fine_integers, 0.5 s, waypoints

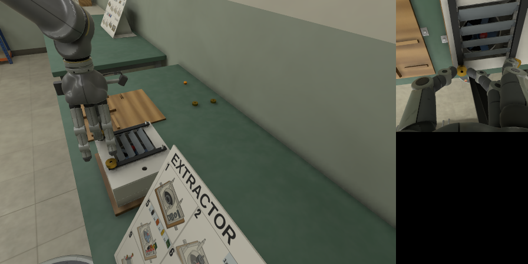R 408 141 117, -1 -4 -100, -24 -97 4, 21, tips 0 -23 175, 30 102 174, 0 21 178, -30 100 175. Base. Camera 344 -406 511, 48 62 -63, 81 -58 5
40824,14103,11681,30797,-3709,-89,2057,0,-2329,17521,3034,10182,17406,0,2058,17758,-3034,9981,17472,0,0,0

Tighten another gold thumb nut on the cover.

40907,14082,11760,25982,-17053,-337,604,0,-1174,17133,3034,10776,16967,0,132,17064,-3034,9953,17487,-2,-1,-2
